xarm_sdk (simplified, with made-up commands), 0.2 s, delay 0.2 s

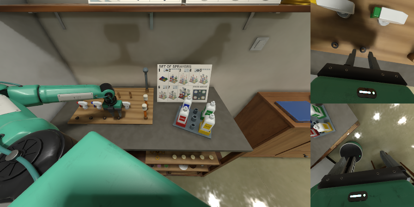R 451 -366 1293, 0 0 -100, 0 -100 0, 110. L 382 489 918, 0 1 -100, 48 -88 -1, 38. Base. Head 29 46. Camera 124 40 1487, 61 34 -72, 49 -87 0
right.set_servo_cartesian([451.5, -365.6, 1293.2, -180.0, 0.1, 0.0])
right.set_gripper_position(850)
left.set_servo_cartesian([382.2, 488.6, 917.9, -179.6, -0.1, 28.4])
left.set_gripper_position(297)
base.move(0.0, 0.0, 0.0)
head.move(29.1, 45.8)

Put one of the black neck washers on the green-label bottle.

right.set_servo_cartesian([451.4, -365.7, 1293.3, -179.9, 0.2, 0.0])
left.set_servo_cartesian([382.5, 486.2, 908.9, -179.6, -0.1, 28.4])
base.move(0.1, 0.0, 0.0)
